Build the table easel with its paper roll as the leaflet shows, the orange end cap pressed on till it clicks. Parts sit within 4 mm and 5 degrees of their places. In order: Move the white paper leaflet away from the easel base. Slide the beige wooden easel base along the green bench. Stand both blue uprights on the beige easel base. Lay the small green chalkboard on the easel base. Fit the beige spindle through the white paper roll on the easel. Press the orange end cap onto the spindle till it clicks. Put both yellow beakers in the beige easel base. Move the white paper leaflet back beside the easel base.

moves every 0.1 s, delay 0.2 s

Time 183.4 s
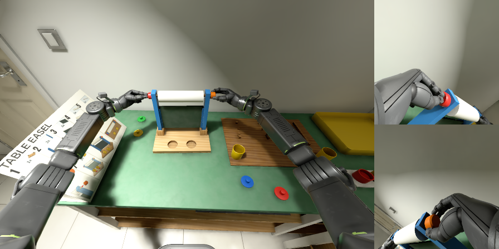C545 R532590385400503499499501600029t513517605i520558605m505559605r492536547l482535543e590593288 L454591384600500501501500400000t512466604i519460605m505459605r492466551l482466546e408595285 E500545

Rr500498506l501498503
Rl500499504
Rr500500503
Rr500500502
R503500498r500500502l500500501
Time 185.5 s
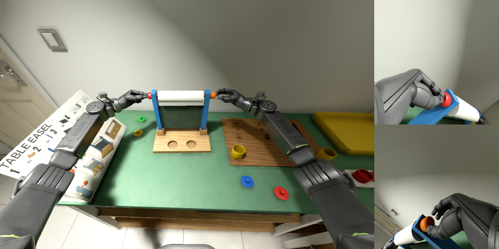C545 R537591384400500499499500600019t513523605i520556605m505555606r492534556l482533550e590594287 L454591384600500501501500400000t512466604i519460605m505459605r492466551l482466546e408595285 E500545

Rt500505500i500494500m500494500
Rt500505500i500494500m500494500
Rt500505500i500494500m500494500
Rt500506500i500494500m500495500
Rt500506500
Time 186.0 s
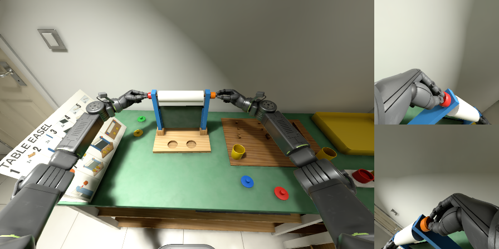C545 R537591384400500499499500600004t513530605i520547606m505546606r492534556l482533550e590594287 L454591384600500501501500400000t512466604i519460605m505459605r492466551l482466546e408595285 E500545

Rt500506498i499496498m500497498
Rt501513495i498492497m499494496r500500498l500500499
Ri498494497l500500498
Rr500500497l501500498
Rt500504499i499498499m500498499l501500498
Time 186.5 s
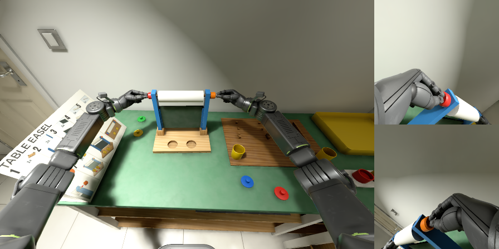C545 R537591384400500499499500600000t513536604i520542605m505542605r492534555l482533549e590594287 L454591384600500501501500400000t512466604i519460605m505459605r492466551l482466546e408595285 E500545

Rr500500498l500500498
Rt501504499r500500498l500500498
hold
R498499499r500501499l500501499 L500499499500501500500
R497499499
R495499499 L501499499
R495499500l500500501
R495499500 L503499498
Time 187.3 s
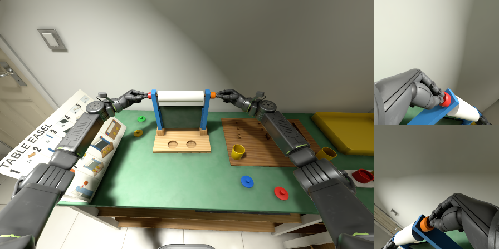C545 R537591384400500499499500600000t512536604i520542605m505542605r492534551l482534545e590594287 L454591384600500500500500400000t512466604i519460605m505459605r492466551l482466546e408594286 E500545

R494499500 L505499498
R493499499t502517493i497491497m500492496 L508499498t502483493i498506497m499507496
R491499499t504529484i495485493m499486492r500500499l500500499 L510499499t504471484i496512493m498513491r500499499l500500499
R489499499t505534478i494481490m498483489r500501498l500500498 L512500499t506466479i495516491m498516489r500499498l500499498e503499503
R487499499t503521489i497489494m498490494 L513500499
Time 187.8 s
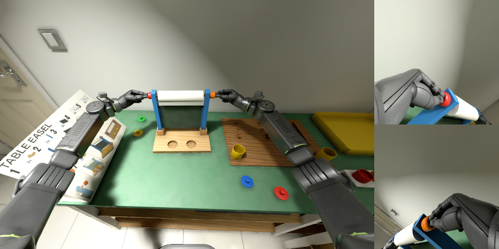C545 R536591385400500499499500600000t513537604i520542605m505542605r492535551l482534546e589594288 L454590384600500500500500400000t512465604i519461605m505459605r492466551l482466546e408594286 E500545

R486499499t503521489i496490495 L513500498i496513492r500500498l500499498
Rt505526484i496488494m498487492 L514500498r499500498
R486499498t505530480i495486492m498485490r499500499l500501499
Rt501510496i497497499m499495498 L514500498r500499498l500500499
Rt504524486i496490495m498488493 Lt506471481r500499499
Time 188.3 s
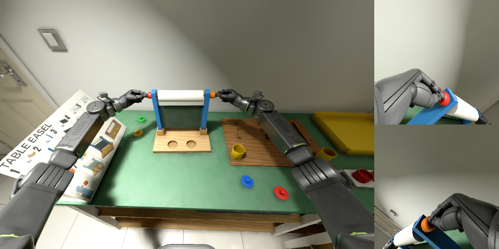C545 R535591386400500500500500600000t513541603i520538604m506540604r492536549l482534544e589594288 L455590384600500501501500400000t512460602i519463603m505460604r492465549l482465544e408594286 E500545

Rt505526484i496488494m499487492
Rt504522487i497490494m499489493
Rt503521489i497491495m499490494
R489500497t503517491i498495497m500493495r500500501l501499501 L511500498
R493501496t502500498i501508501m501505499r501499502l500500502 L507500498
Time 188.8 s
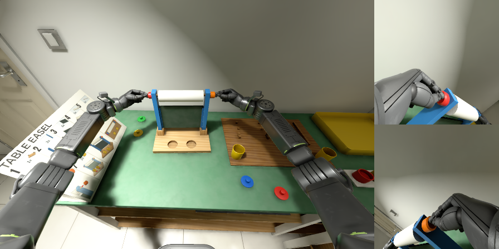C545 R535590386400500500500500600000t512541603i519538604m505540604r491536548l481535544e589594288 L455590384600500501501500400000t512460602i518463603m505460603r491464547l481465543e408594286 E500545

R497501495t501481502i502521503m501516502r501498504l500499503 L503500498
R500501496t501476502i502521502m500519501r500500504l501498505 L500500498
R503501497t501475503i501524502r500500503 L498500499
R504500499t500485501i500521500m500514501r500500503 L497500499
Ri499517498m500507500
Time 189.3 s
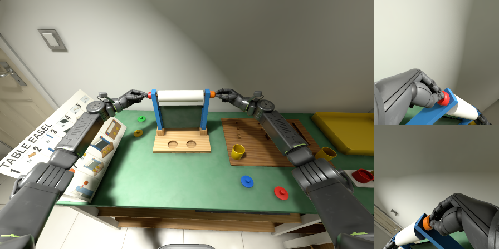C545 R535590385400500499499500600008t512530604i520548605m505552605r492534552l482534547e589594288 L455590384600500500500500400000t512460602i519463603m505460604r491464547l481465543e408594286 E500545

Ri500504499m500503500l500500501 L497499499
R502498498i500497500r500500501
Ri500494501
Ri500496501
Lt505474484i496512493m498514491r500499499l500499499
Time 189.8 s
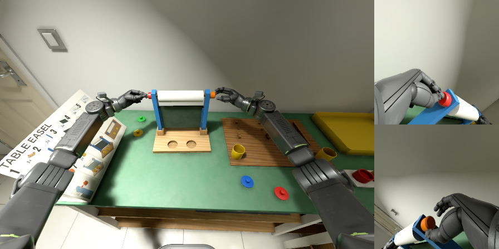C545 R536591385400500499499500600038t513515605i520568604m505564605r492534555l482532550e589594287 L454591384600500500500500400000t512460602i519462604m505460604r491464547l481465543e408594286 E500545

R499500499 Lt503482490i498507497m498509495r500499498l500499498
R496499498 Lt501490495i500503499m499505498
R493499498 Lt499499498i501499500m498501500r500499498
R490499498 Lt498503499i501499500m497499501r499500500l500500501
R490499499 Li501498501m499499501r500501502l501501502
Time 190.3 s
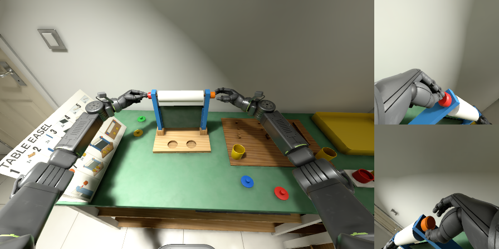C545 R536591385400500499499500600036t512515605i520564605m505564605r492534555l482532550e589594287 L454591384600500500500500400000t513460602i521460605m506460604r492463545l481464541e408594286 E500545

R491499499 Lr500501504l501502503
R493499499 Lr500501504l501502503
Lr500501503l501501503
Li499501499
hold
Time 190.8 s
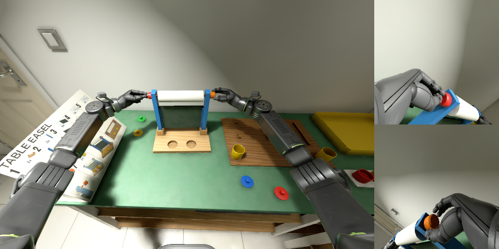C545 R532590385400500499499500600036t512515605i520564605m505564605r492534555l482532550e588594288 L454591384600500500500500400000t512463601i522458606m504459605r491464549l482466544e408594286 E500545

Li499501500
Lt499499501
Rt500503500i500497500m500498500
Rt500505500i500495500m500496500 Lr500500501
Ri500495500m500496500 Lm501501500
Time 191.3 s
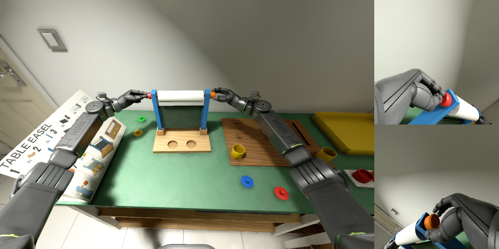C545 R532590385400500499499500600036t512515605i520564605m505564605r492534555l482532550e588595288 L453591384600500500500500400000t512463602i521458605m504459605r492465550l482466546e408594286 E500545

Rt500505500i500495500m500496500 Li499502499
Rt500505500i500495500m500496500
Ri500495500m500496500 Lm500501499
Rt500501500i500499500m501500500
Rt501506498i500498499m500499499
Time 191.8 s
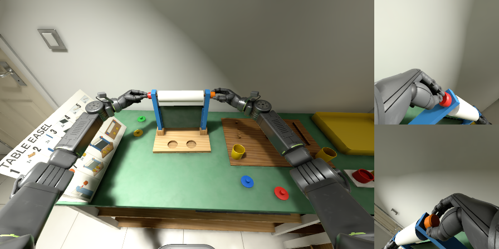C545 R532590385400500499499500600026t513520605i520558606m505559605r492534555l482532550e588595288 L453591384600500500500500400000t512463603i521458605m504459606r492465551l482466546e408594286 E500545

Rt501511497i499496498m500497498r500500498l500500498
Rt501513496i499494498m499495498l501500498
Rt501512497r500500498
Ri499493499m500495499r500500498l501500498 Li499502500
Rr500500498
Rr500500498l500500498 Li499503499
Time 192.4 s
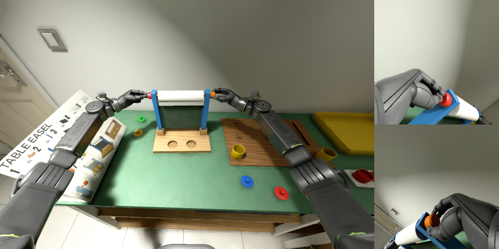C545 R532590385400500499499500600024t513522604i520558605m505558605r492534552l483532547e588595288 L453591384600500500500500400000t512463603i521458605m504459605r492465551l482466546e408594286 E500545

hold
Rr500500498l500500498 Lt499500499
hold
R501499498
R502499498r500500498l500501499
R503499498
hold
R503500499
Rr499501499l500501499
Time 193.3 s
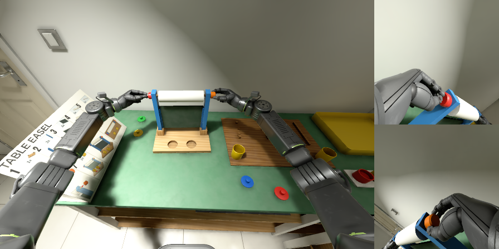C545 R532590385400500499499500600024t513521604i520557606m505558605r492534548l482533544e588595288 L454591384600500500500500400000t512464602i521459605m504459605r492465551l482466546e408594286 E500545

hold
hold
R499499498t500508498i499495499m500496499 Li499501500m499500500
R497499498t500503500i500498500m500499500 Lt499509502i501492502m500490502r500501501l500500501
Rt500499500i500501500m500501500 Lt499528504i503476504m500475504r500500502l500500502
Rt500499500i500501500m500501500 Lt499539502i500462501m499462502l500500503
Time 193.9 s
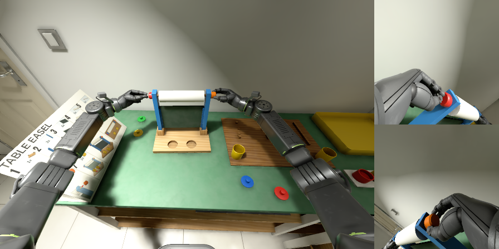C545 R533591385400500499499500600024t513521604i520557606m505558605r491535548l482534543e588595288 L454591384600500500500500400000t512464602i521459605m504459605r492465551l482466546e408594286 E500545

R499499499t500498500i500502500m500502500 Lt500533500i501466500m501471500r500500502l500500502
R502499499t500498500i500503500m500503500 L498499498i498481498m501479497r500500502
R513499499t500495500i500507500m500506500r500500501l500500501e504495501 L488499498i499487497m501491497l500500501
R526499497t500490500i500511500m500511500r501498503 L476499496t501503499r500500501
R535500487t500485500i500515499m500515500r500499505l500499504 L469500487t501501500i499493498
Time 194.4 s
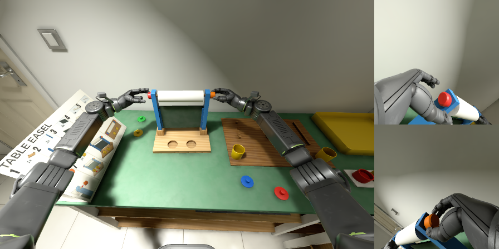C545 R532591385400500499499500600030t513518604i520561606m505561605r491535548l482534543e588595288 L453591384600500500500500400069t511503604i521423608m504419607r492465554l482466549e408594286 E500545

R537501474t500482500i500517499m500518500l500499503 L470501475t501500500m501500499r500501501l500501501
R533504456t500486500r500500503 L478503457i500496498
R527506441500500500500t500491500m500507500l500500501 L488505442i500496498e463512447
R522507431r500500502l500500501 L496506432e462510438
R520507426500500500500 L500506427l501500500e464505435
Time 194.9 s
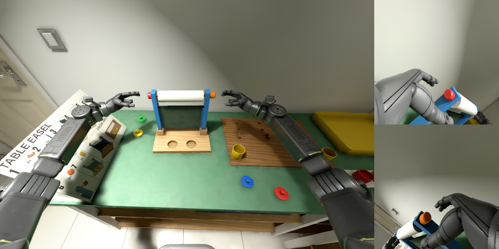C546 R545592376400500500500500600071t513498605i520581605m505582605r492533553l482533547e597595281 L443591376600500501501500400073t512504604i520419607m505417605r492466555l482467550e401595279 E500545

R519507425r500500502l501499503 L502507426e472505435
R518507425l501500501e527503431 L502507427e479506434
R517507426l500500501e519505429 L502507427e488509434
R518507426500499500500l500500501e510508428 L501507427
R518507428e506504428 L500507429
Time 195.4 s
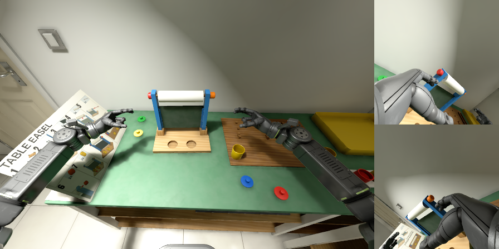C545 R553595348400500501501500600074t513496605i520582605m505583605r492533555l482533549e613597255 L442595348600500501501500400073t512504604i520419607m505417605r492466555l482467550e387598254 E500545

R518507431e500504430 L500507432501502500500
R515506440500500500500e494505438 L500506442
R513505452e491504450 L500505453
R509503469e493503467 L500503470
Re496501483
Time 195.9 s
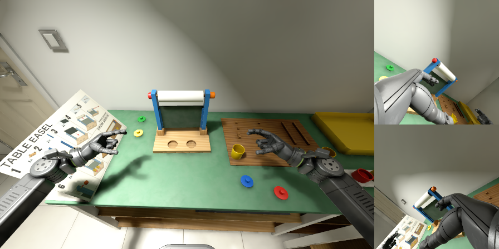C545 R559598322400501501501500600074t513496605i520582605m505583605r492533555l482533550e616599227 L442597323600501500500500400073t512504604i520419607m505417605r492466555l482467550e384598228 E500545

hold
hold
hold
hold
B500497499
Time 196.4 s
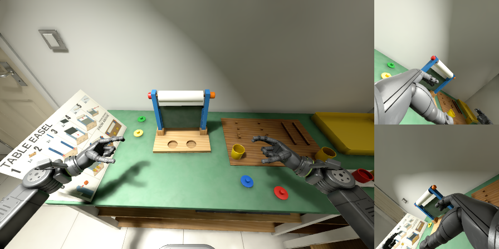C545 R561598316400500501501500600074t513496605i520582605m505583605r492533555l482533550e614599219 L442598317600500500499501400073t512504604i520419607m505417605r492466555l482467550e385598221 E500545

B500490497
R501500499 L501499499 B500479493
B501468488
B501457484
B500448481
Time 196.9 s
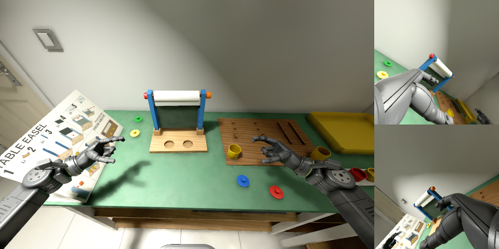C545 R562598316400501501501500600074t513496605i520582605m505583605r492533555l482533550e614600219 L443598317600500499499501400073t512504604i520419607m505417605r492466555l482467550e385598221 E500545

B500442479
B500437477
B500434476
B500433476
B500434476
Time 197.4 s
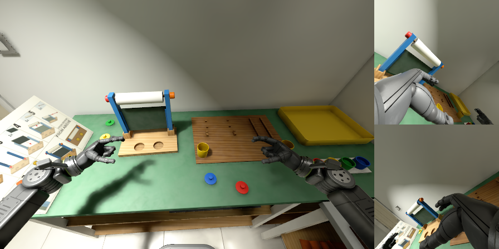C545 R561598316400501501501500600074t513496605i520582605m505583605r492533555l482533550e610600220 L442598317600500499499501400073t512504604i520419607m505417605r492466555l482467550e382598220 E500545

B500437477
B500442479
B501449482
B501458484
B500467488
